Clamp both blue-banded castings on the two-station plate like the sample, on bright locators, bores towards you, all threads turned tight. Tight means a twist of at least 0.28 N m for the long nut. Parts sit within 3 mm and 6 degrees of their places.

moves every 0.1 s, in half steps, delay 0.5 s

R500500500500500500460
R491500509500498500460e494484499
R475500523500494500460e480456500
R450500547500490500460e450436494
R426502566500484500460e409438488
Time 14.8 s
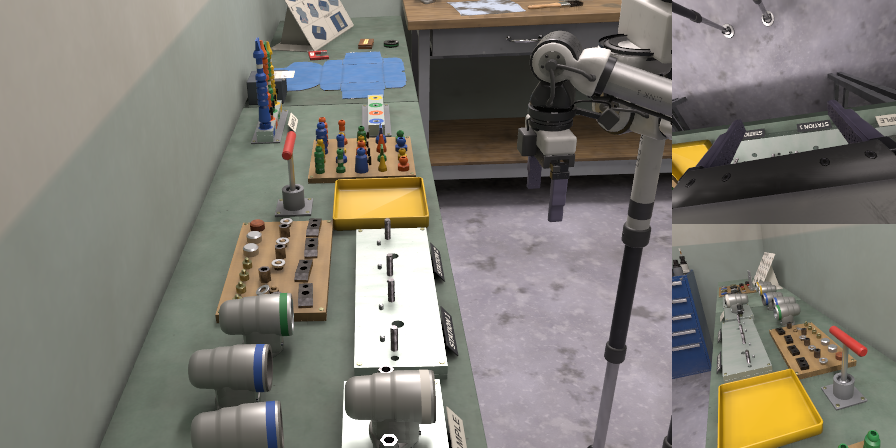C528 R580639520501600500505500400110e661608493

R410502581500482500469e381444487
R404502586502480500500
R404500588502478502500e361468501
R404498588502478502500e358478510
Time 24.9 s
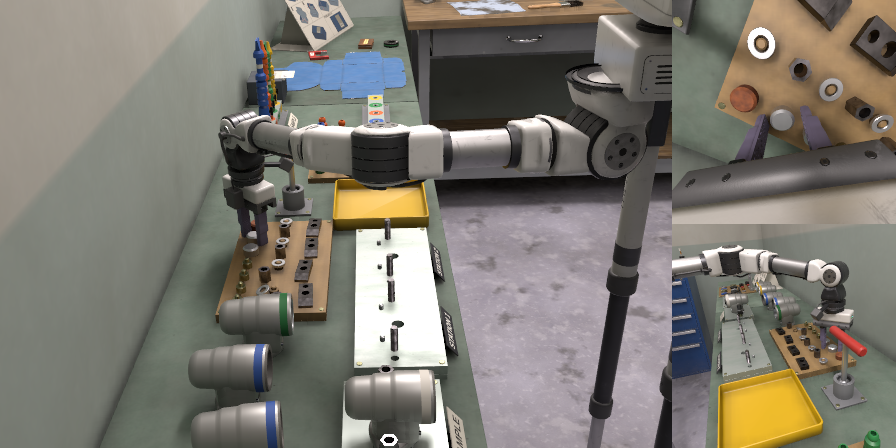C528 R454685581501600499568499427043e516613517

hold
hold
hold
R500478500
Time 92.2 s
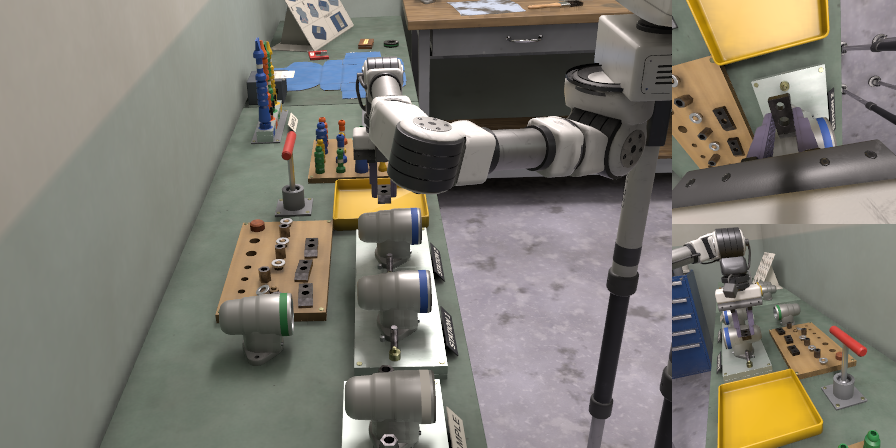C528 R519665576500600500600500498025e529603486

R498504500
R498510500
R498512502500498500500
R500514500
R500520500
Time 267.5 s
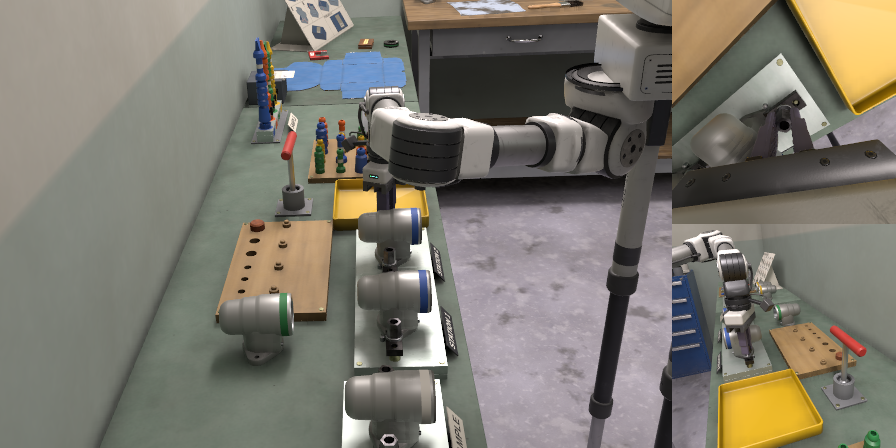C528 R520673575500600499562500579018e529600487

R498500500502622500500
R498500500502622500500
R496500500502622500500
R496500500502622500500
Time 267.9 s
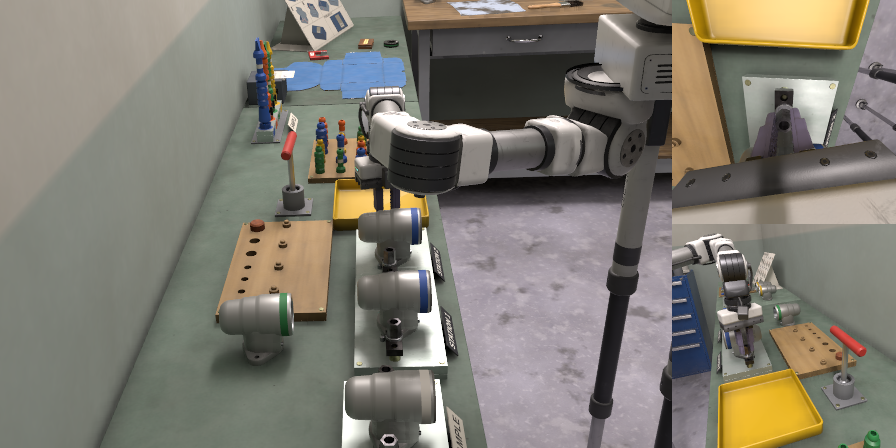C528 R520673575500600499600500493018e529603487

R496500500502622500500
R496500500502622500500
R496500500502622500500
R496500500502622500500
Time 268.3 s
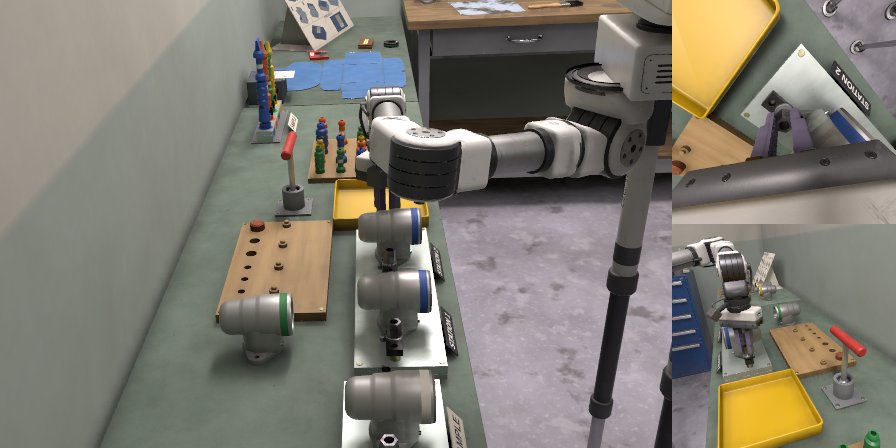C528 R520673575500600499567499426018e528605486

R496500502502622500500
R496500502502622500500
R496500502502622500500
R496500502502614500510
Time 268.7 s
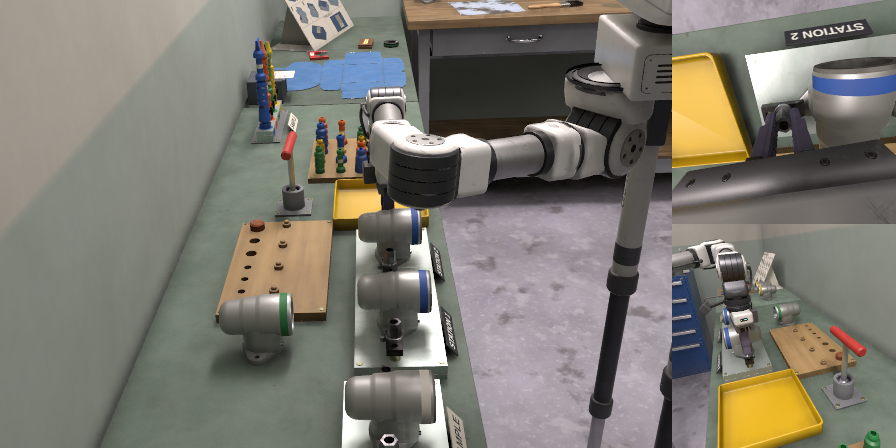C528 R520673575500600499476499403018e528607486

R496500502502574500500
R496500502502530500500
hold
hold
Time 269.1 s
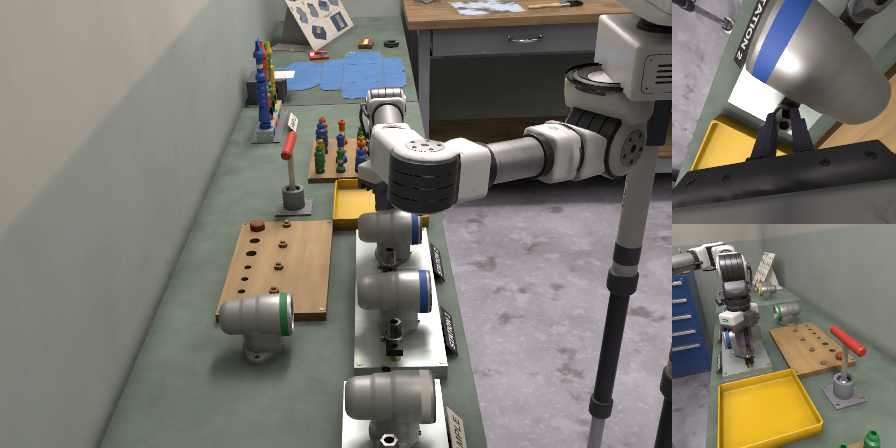C528 R520673575500600499415500447018e528609486

hold
R500498500500492500500
R500500500500452500500e500502500
R500500500500406500500
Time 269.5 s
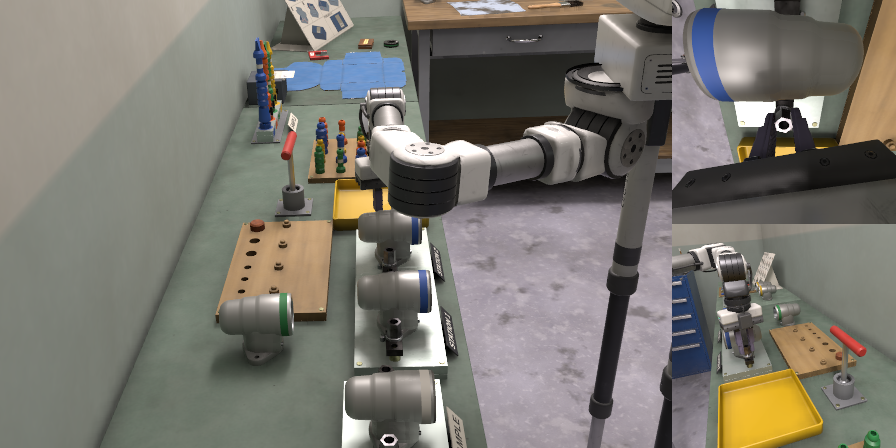C528 R519673575500600500403500477028e528610485

R502500500500382498500
R500498500500378498500
R500500500500378498500e500496500
R500500500500378500500
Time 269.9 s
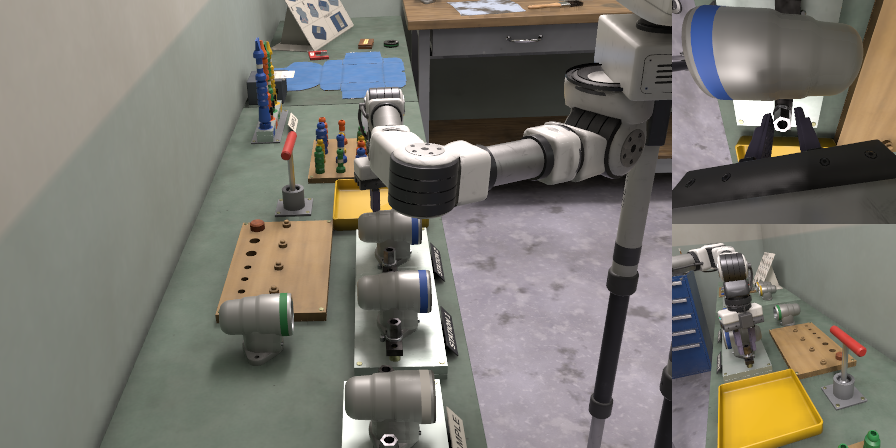C528 R519673575500600500406500465028e528610485

R502502500500378500500
R502500500500378500500
R500500500500376498500
R500500500500376498500
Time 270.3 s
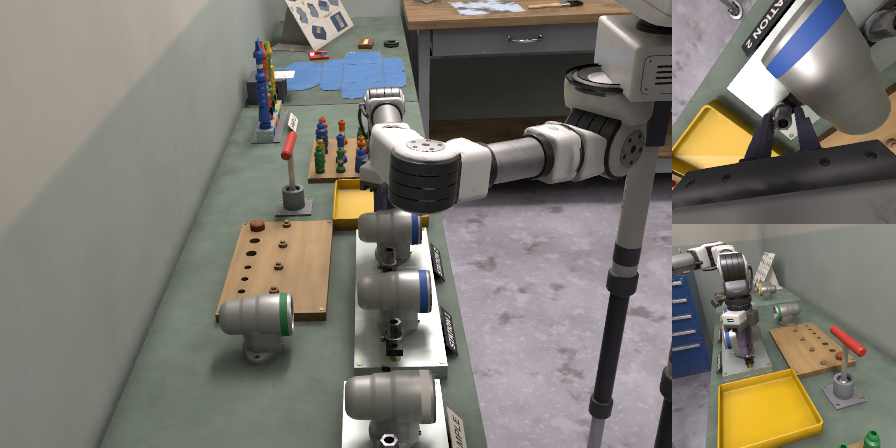C528 R519673575500600500465500406028e528608485

R500500500500378498500e500498500
R500500500500378500500
R498500500500378500500
R500500500500378500500
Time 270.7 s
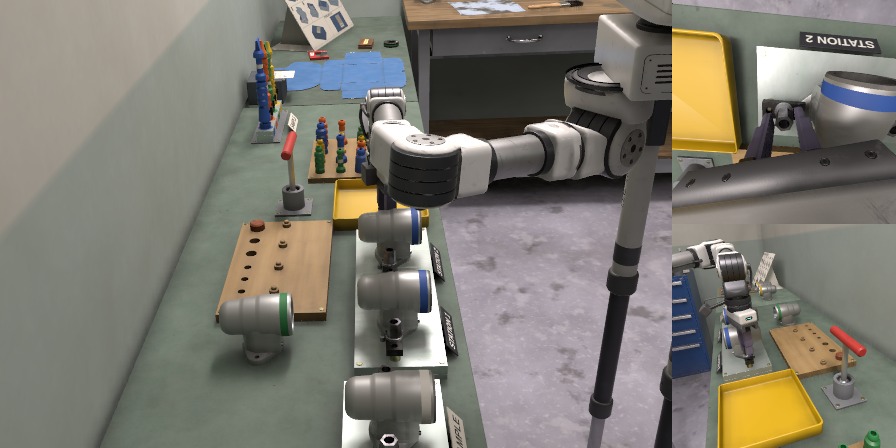C528 R520673575500600500549500413028e528606486

R500500500502378500500
R500500500500376500500
R500500500500376498500
R500500502500378498500
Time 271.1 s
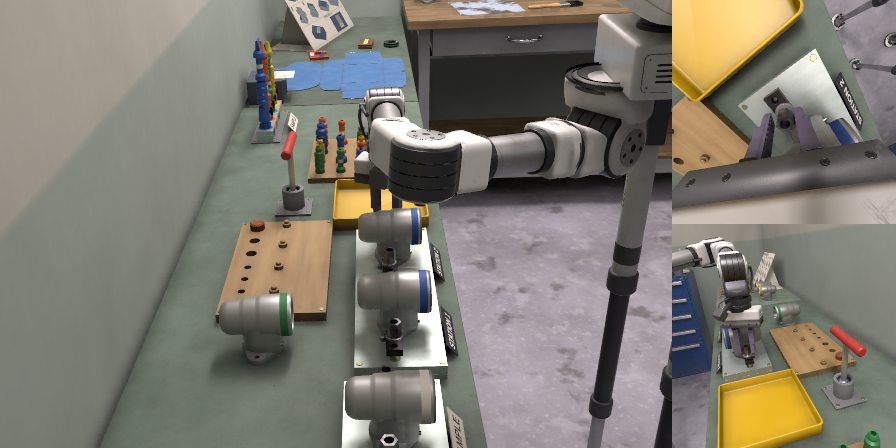C528 R519673575500600500598500481028e529604486

R500500500500378500500e502490500
R500500500500378500500
R500500500500378500500
R500500500500378500500
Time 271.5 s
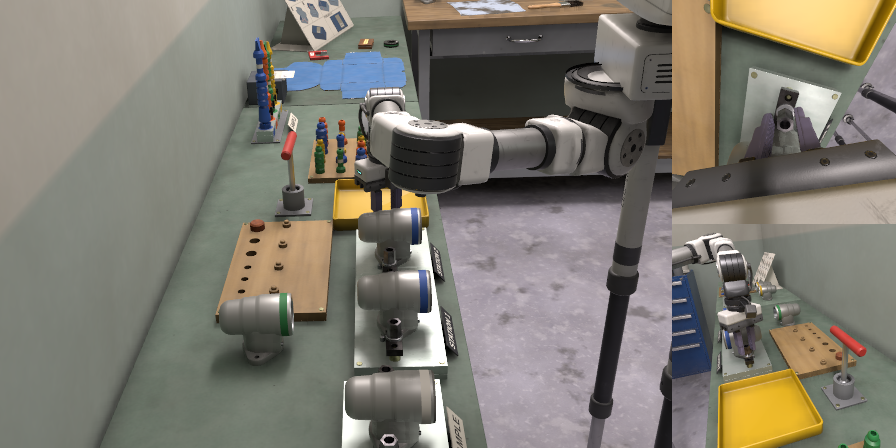C528 R519673575500600500577500564028e529601487

R502500500500376498500
R502500500500384498472
R500500500500426500500
R498500500500470500500e500502500
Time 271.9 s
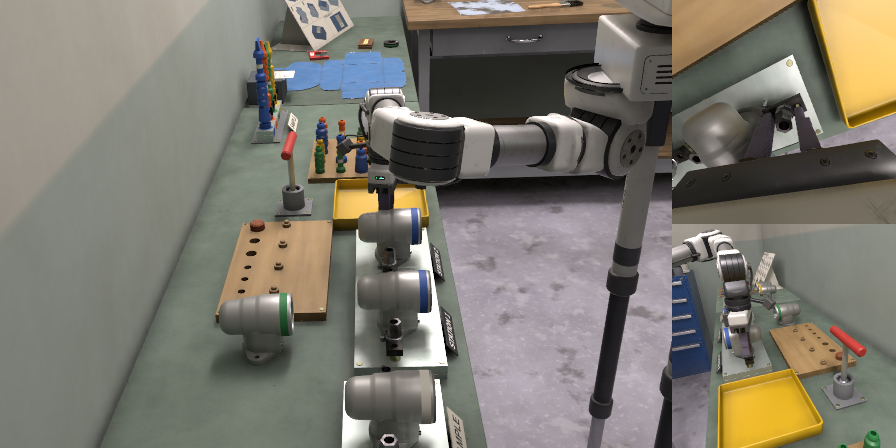C528 R519673575500600500501500600028e529598487

R500500500
hold
hold
hold
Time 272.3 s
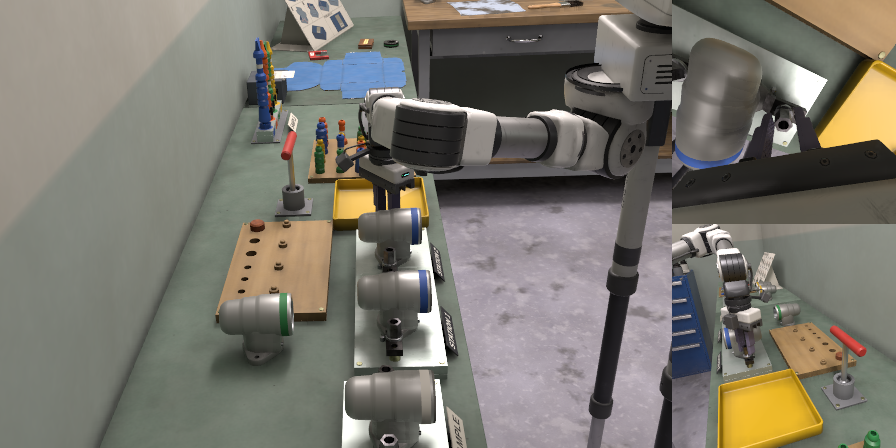C528 R520673575500600500433500574028e530593488

hold
R498500502502550500500
R498500502502598502500
R498500502500622502500
R498500502500624502500
R498500502502624502500
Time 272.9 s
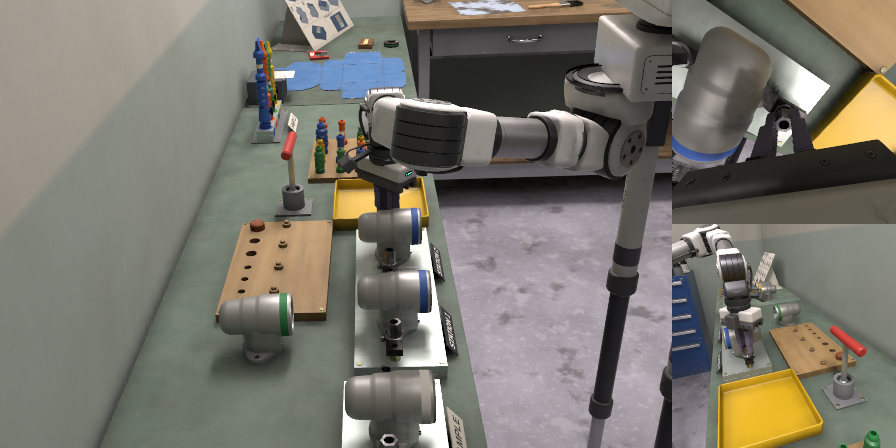C528 R520673575500600500431500572018e530594488

R498500502502624502500
R498500502502624502500
R498500502502624502500
R498500502502624502500
